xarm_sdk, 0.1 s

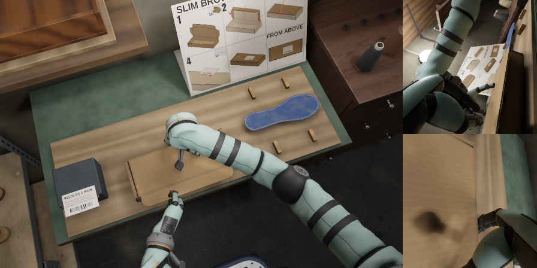R 573 17 51, -19 -39 -90, 72 56 -40, 81, tips 15 -8 103, 18 86 105, 3 86 105. L 428 102 105, 68 -11 -73, -49 67 -56, 3, tips 12 -31 105, 18 -47 105, 3 -47 105. Base. Camera 244 88 993, 35 -13 -93, -36 -93 0
right.set_servo_cartesian([572.7, 17.2, 50.5, -156.3, 9.8, 132.2])
right.set_gripper_position(850)
right.move_thumb(14.8, -7.9, 103.3)
right.move_index(17.7, 86.1, 104.9)
right.move_middle(3.4, 85.8, 105.4)
left.set_servo_cartesian([428.4, 101.7, 105.4, -142.5, 23.6, -126.9])
left.set_gripper_position(32)
left.move_thumb(12.3, -31.4, 104.5)
left.move_index(17.5, -47.1, 105.4)
left.move_middle(3.4, -46.9, 105.0)
base.move(0.0, 0.0, 0.0)

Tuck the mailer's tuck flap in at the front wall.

right.set_servo_cartesian([574.0, 16.1, 48.1, -156.7, 9.8, 132.2])
right.set_gripper_position(695)
right.move_thumb(11.7, -1.7, 104.3)
right.move_index(17.6, 86.5, 105.9)
right.move_middle(3.4, 85.7, 105.3)
left.set_servo_cartesian([430.7, 93.5, 106.6, -144.6, 15.8, -122.6])
left.set_gripper_position(30)
left.move_thumb(12.3, -31.5, 104.0)
left.move_index(17.3, -47.0, 105.3)
left.move_middle(3.4, -46.8, 104.9)
base.move(0.1, -0.1, 0.0)
